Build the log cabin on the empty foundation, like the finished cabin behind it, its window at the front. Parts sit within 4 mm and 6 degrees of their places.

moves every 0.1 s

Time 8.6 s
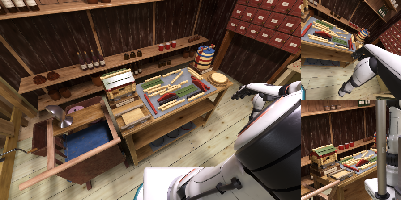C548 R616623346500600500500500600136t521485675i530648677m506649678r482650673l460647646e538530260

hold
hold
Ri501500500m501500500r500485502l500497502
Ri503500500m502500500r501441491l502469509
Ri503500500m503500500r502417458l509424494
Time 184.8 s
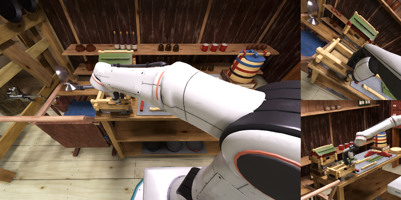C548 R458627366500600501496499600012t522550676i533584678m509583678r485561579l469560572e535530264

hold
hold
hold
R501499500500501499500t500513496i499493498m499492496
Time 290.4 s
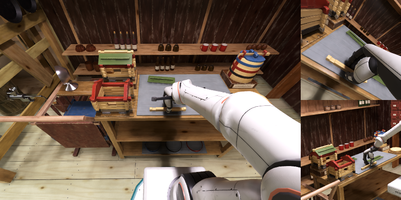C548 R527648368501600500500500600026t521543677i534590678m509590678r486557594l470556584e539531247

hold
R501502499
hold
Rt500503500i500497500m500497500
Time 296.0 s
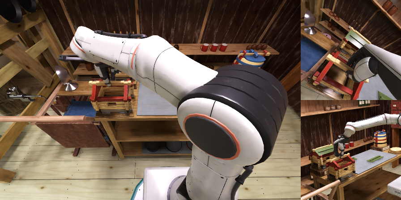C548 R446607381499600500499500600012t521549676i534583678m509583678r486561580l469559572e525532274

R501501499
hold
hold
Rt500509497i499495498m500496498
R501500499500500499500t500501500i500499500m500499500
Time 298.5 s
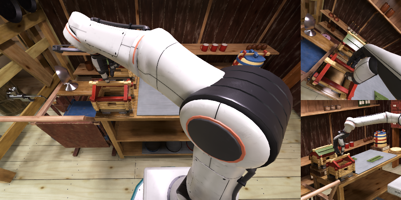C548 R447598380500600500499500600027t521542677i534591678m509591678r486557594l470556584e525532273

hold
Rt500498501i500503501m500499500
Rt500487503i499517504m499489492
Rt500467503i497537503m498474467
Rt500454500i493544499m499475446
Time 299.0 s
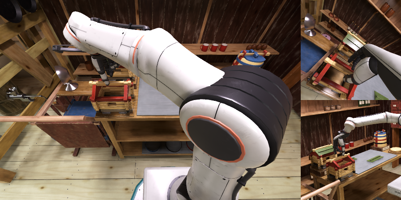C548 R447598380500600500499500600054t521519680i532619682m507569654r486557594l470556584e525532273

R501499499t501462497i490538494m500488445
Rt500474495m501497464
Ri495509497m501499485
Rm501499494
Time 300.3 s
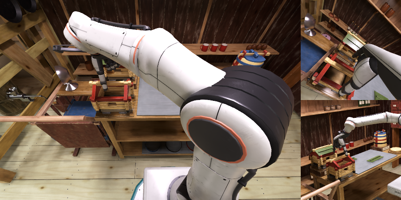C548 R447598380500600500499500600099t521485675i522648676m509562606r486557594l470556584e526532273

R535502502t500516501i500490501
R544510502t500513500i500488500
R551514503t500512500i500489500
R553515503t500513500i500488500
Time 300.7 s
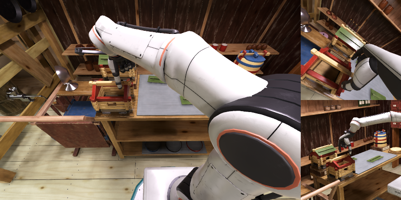C548 R466602381500600500499500600068t521507677i522631678m509562606r486557594l470556584e534530266

R553516503t500513500i500487500
R553517503t500511496i500488500
R553516504t500509493i500488496
R553516504t500509486i500488488
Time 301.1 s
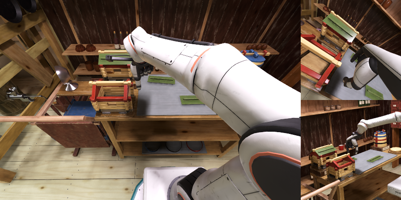C548 R486608383499600500499500600047t522521674i522617678m509562606r486557594l470556584e539530258

R554516503500500499500t501507485i501488481
R554517503t500503492i502489483
R553517504t501505492i502489491
R553517504500500499500t502510495i502489498
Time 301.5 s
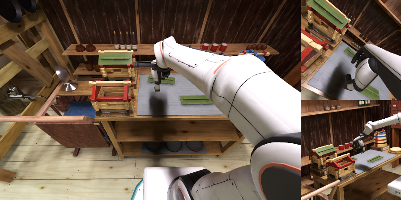C548 R511617384499600500498500600029t522530659i524598657m509562606r486557594l470556584e540530253

R554516503t502512496i501489500
R553516503i500495500
R552517503i500496499
R552517503500500499500i500498500
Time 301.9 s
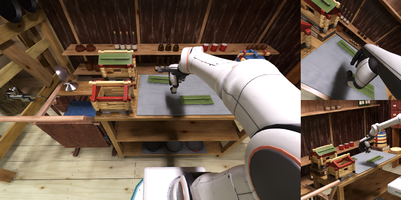C548 R531624385499600500498500600013t524541655i525590657m509562605r486557594l470556584e538530254

R553516504
R553517504t500503499
R552517503t500501499i500498499
R551517503t500504498i501494498m500500498r500500498l500500499
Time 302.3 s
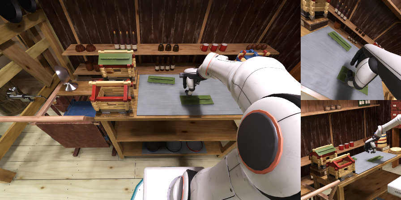C548 R557632387499600499498501600010t524544654i525588657m509562605r486557594l470556584e539530262

R549517503t500500499i500499499m500500501r500499500l500500501
R542517502t501504499i501496498m500500499r500500499l500500499
R531516501t500501501i500502501m500500501r500500501l500500501
R519514501
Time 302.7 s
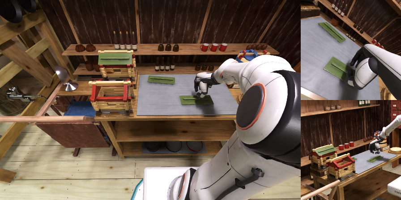C548 R575640388498600499498501600005t525547654i526585655m509561604r486557593l469556584e543531271

R508508500
R501502500500500499500
R499500499
hold
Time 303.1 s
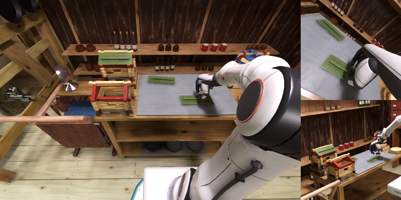C548 R577642388499600499498501600006t525546654i525587657m509562605r486557594l469556585e544531273

hold
R499504499
R499510499500501499500
R499513499
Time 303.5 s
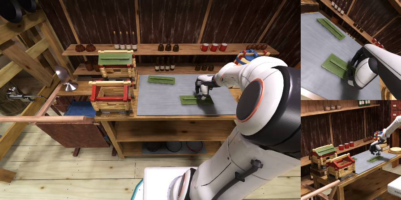C548 R577644388500600499498501600006t525546654i525587657m509562605r486557594l469556585e544531273

R499512499500500500500
R500513499
R500514499
R500514499
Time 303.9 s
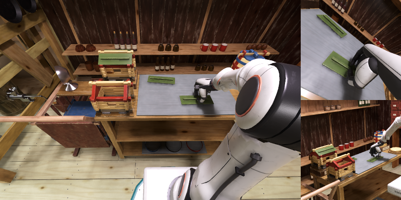C548 R577649388500600499498501600006t525546654i525587657m509562605r486557594l469556585e545532276

R500511499
hold
R500501500
hold
Rt500505500i500495500
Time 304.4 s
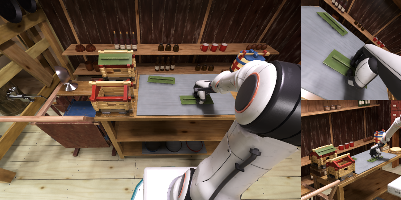C548 R577653388500600499498501600006t525546654i525587657m509562605r486557594l469556585e546532278

hold
R500500499i500495500
Rt500503500i501495500
Rt500498500i500498500
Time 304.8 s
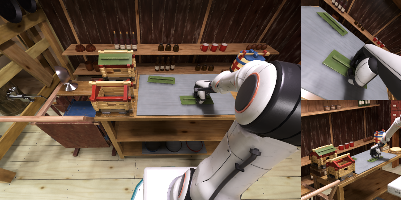C548 R577653388500600499498501600000t525551655i526581657m509561605r486557594l469556585e546532278

Rt500501499i500498499r500500499l501500499
Rt501504497i501495497m500500496r500500496l501500496
Rt501507496i501493496m500500495
Rt501507497r500500496l501501496
Rt500507498i501493497m500500495r500500496l501501496
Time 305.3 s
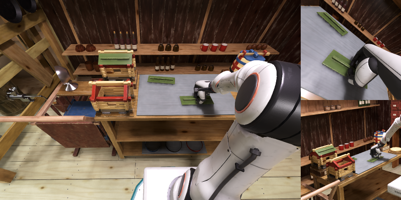C548 R577654388500600499498501600000t525551653i526580656m509562601r486557590l470556581e546532278

Rr500500496
Rm500500496r500501496l500501497
Rt501507497m500500496r500501496l500501497
hold
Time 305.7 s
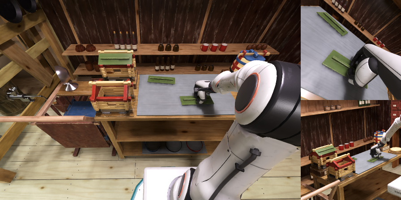C548 R577654388500600499498501600000t524552654i526580656m509562595r486558584l470558576e546532278

Rm500500496r499501496l500501497
hold
Rm500501497r499502498l500501498
R499500499
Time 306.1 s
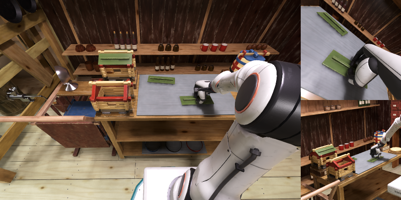C548 R577654388500600499498501600000t525552654i526580656m509562591r486559581l469559573e546532278

Rm500502498r500502499
hold
hold
R499490499
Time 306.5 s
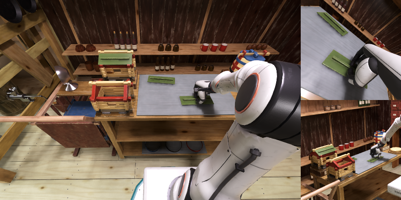C548 R577653388500600499498501600000t525552654i526580656m509564589r486560580l469559573e546532277

R499478499
R498463500
R496454500
R492449500
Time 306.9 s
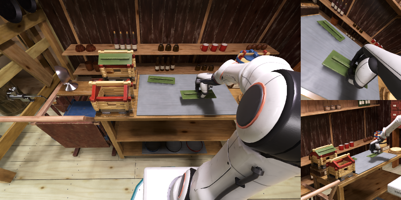C548 R576640388500600500498500600000t525552654i526580656m509564589r486560580l469559573e543531271

R487448501500500500500
R479450501501500500500
R472452501502500500500
R466457501503500501500
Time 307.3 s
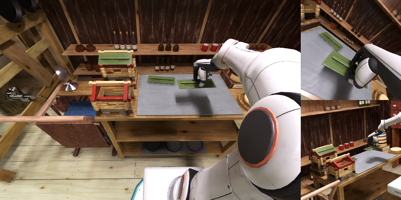C548 R565616389501600502499498600000t525552654i526580656m509564589r486560580l469559573e538530261

R460463501504500501500
R456470501506500501500
R452474500507500501500
R450480499507500501500
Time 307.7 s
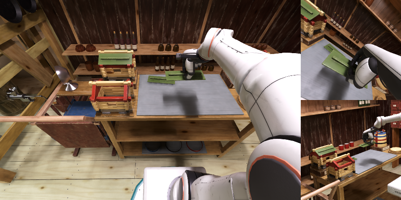C548 R546604390501599511499489599000t525552654i526580656m509564589r486560580l469559573e536531250

R449486498507500501500
R448490497507500501500
R446492495507500501500
R446495494508500502500
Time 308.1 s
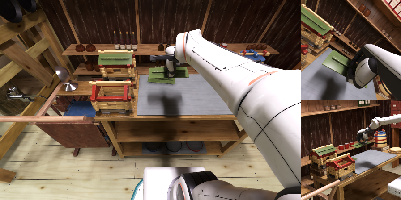C548 R523599389501598522500478598000t525552654i526580656m509564589r486560580l469559573e540532242

R447498493508500502500
R448500491507500502500
R449501489507500502500
R449502487507501501500
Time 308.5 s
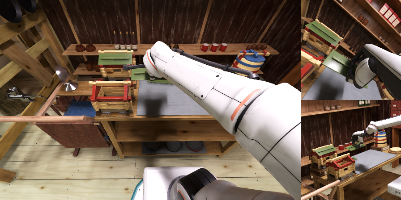C548 R500599386501594533500467594000t525552654i526580656m509564589r486560580l469559573e546533241

R449501486507501501500
R448501485507500501500
R449501484507500501500
R449502482506500501500
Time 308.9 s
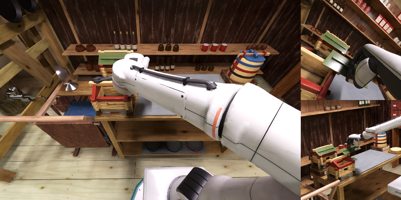C548 R477600380501590544502456590000t525552654i526580656m509564589r486560580l469559573e549532247

R450502482505499501500
R450504481504499501500
R452507481502500501500
R457514482501500501500
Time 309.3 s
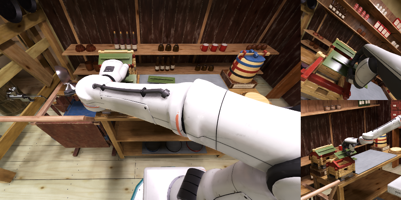C548 R455602372501587549502451587000t525552654i526580656m509564589r486560580l469559573e543530257

R464519486
R478522491
R491520496
R499513499
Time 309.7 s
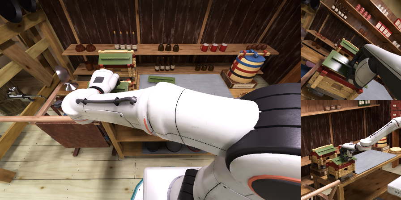C548 R447611369500587549502451587000t525552654i526580656m509564589r486560580l469559573e534530262

hold
hold
hold
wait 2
R502499500
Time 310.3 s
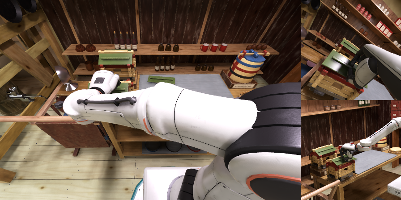C548 R447611369500587549502451587000t525552654i526580656m509564589r486560580l469559573e534530263

hold
R502499500
hold
hold
R502500500502500500500
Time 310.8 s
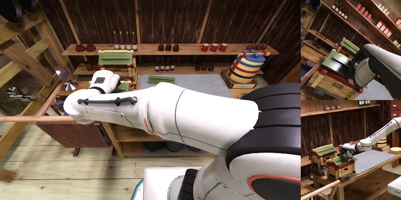C548 R447611369500587549502451587000t525552654i526580656m509564589r486560580l469559573e534530262

R503502500503500501500
R503505500
R502507500501500500500
R501507500
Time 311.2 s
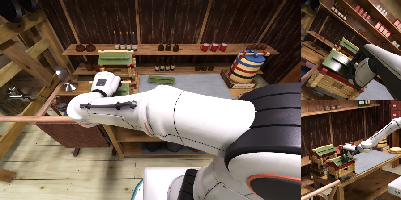C548 R448613369499586551502449586000t525552654i526580656m509564589r486560580l469559573e534530263

R501506499
R501503500
hold
hold
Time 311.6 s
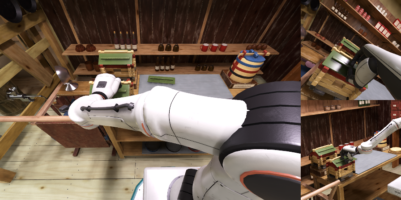C548 R448615369500586552502448586000t525552654i526580656m509564589r486560580l469559573e533530263

hold
Rt501503499i501496498
R501499499t500499500i500499500
R501499499499501500500i500501500
Rt500499500i500502500
Rt500498500i500503500
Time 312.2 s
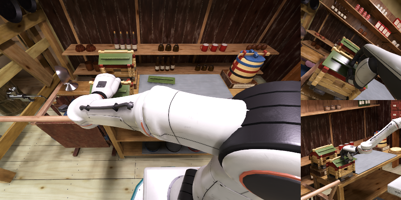C548 R448615369500586551503449586001t524550654i526581657m509564589r486560580l469559573e533530263

Rt500497500i499503500
Rt500496500i499503500
Rt500498500i499503500m500499502r500499501l500499501
R501498499m500499508r500499502l500499502
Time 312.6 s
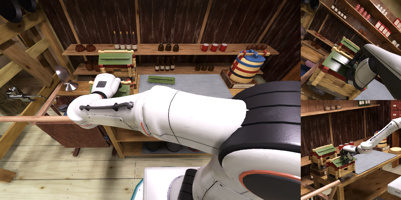C548 R448615369500586551503449586007t524546654i525585657m509564589r486560580l469559573e533530263

R501490495i500502500m500499508r500498509l501497507
R503480492m500500509r500500507l501498505
R510468498t500500501m499499508r500499505
R519464509499500501500m500498506r500500503l500500502
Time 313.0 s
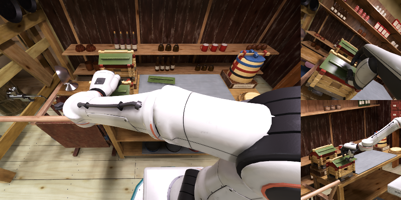C548 R449607367500586551503449586007t524546654i525587657m509562601r486558588l469556579e538530261

R532472520497500501500m500500503r500500503l500500502
R541484527496500500500m500501502r500500503l500500502
R545494531495501500500r500500503l501500502
R545501532493502500500l501500502
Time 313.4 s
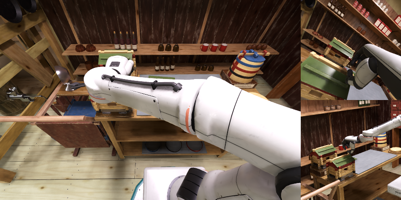C548 R465599378499589545503455589007t524546655i525587657m509562604r486558592l469556581e545531254

R544506533492503500500m500500501r500499502l501500502
R544507536491503500500l500500502
R543508537491502500500l500499502
R542508538491502500500
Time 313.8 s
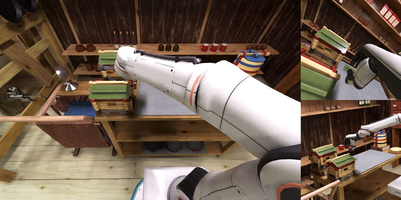C548 R483603392500595532506468595007t524546655i525587657m509562605r486557594l470556584e541530255

R540508539491503500500
R539509542491503500500
R538510543491503500500
R536512543491502500500
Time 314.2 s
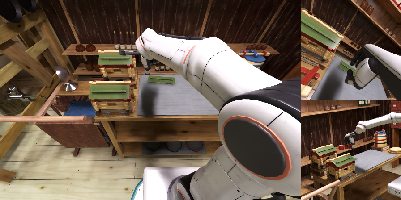C548 R500606409500599517509483598007t524546655i525587657m509562605r486557594l470555585e535531269

R534515543492502500500
R532518543492502500500
R530523542493502500500
R527528540495502500500
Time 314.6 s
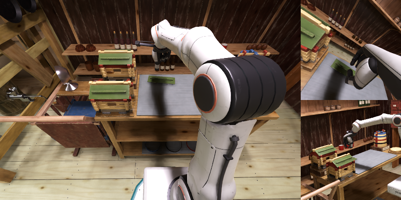C548 R513614426500600503512497599007t524546655i525587657m509562605r486557594l470555585e533536290

R524535536497502500500
R520540530498501500500
R515543521
R510542513
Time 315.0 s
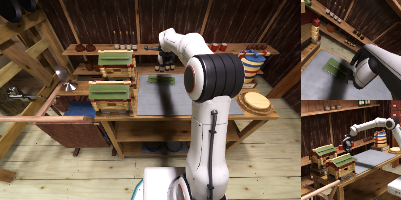C548 R522630439499600498513502599007t524546655i525587657m509562605r486557594l470555585e533543306

R505535506
R502526502
R500513500
hold
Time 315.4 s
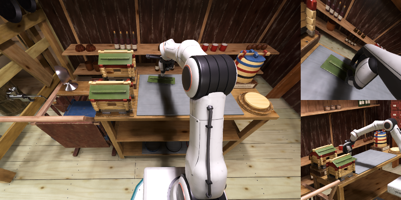C548 R523642441500600499513501599007t524546655i525587657m509562605r486557594l470555585e533546310

hold
hold
R500500499
hold
R499500498
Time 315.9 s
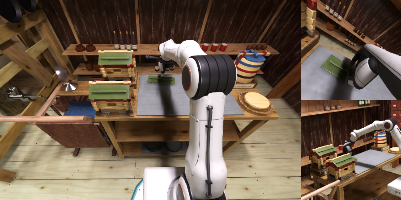C548 R523642441500600499513501599007t524546655i525587657m509562605r486557594l470555585e533546310

hold
hold
hold
R501505499500501500500
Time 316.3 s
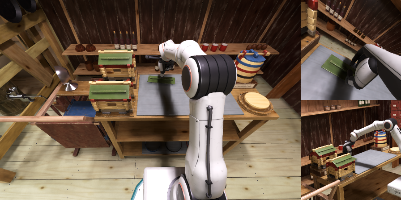C548 R523642441500600499513501599007t524546655i525587657m509562605r486557594l470555585e533546310

R502510499
R502513499
R501511499
R500512499
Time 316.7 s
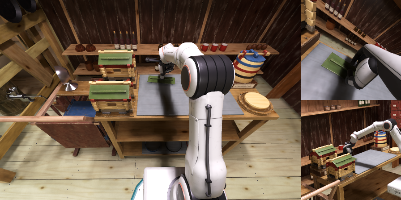C548 R523646441500600499514501599007t524546655i525587657m509562605r486557594l470555585e533547311

R500514499
R501514499
R501511499
R501505499
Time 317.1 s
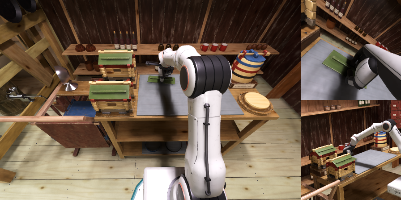C548 R523653441500600499514501599007t524546655i525587657m509562605r486557594l470555585e533548313

hold
hold
Rt500503500i500497500
Rt500505500i500495500
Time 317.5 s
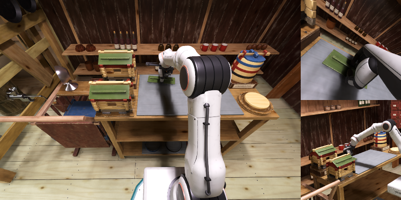C548 R523653441500600499514501599005t524548655i525586657m509562605r486557594l470555585e533548313

hold
Rt500504500i501495500
Rt500498499i501495500
Ri500499500
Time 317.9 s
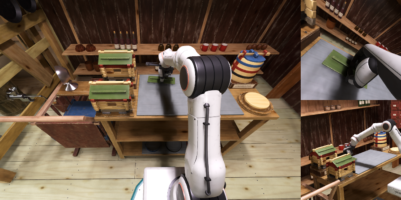C548 R523653441500600499514501599001t524549655i526581657m509562605r486557594l470555585e533548313

R500500500t500502498i500498498m500500499r500500499l501500499
Rt501507498i501496497m500500496r500500496l501501496
Rt501509497i501494497m500499495
Rm500500495r500500496l501501496
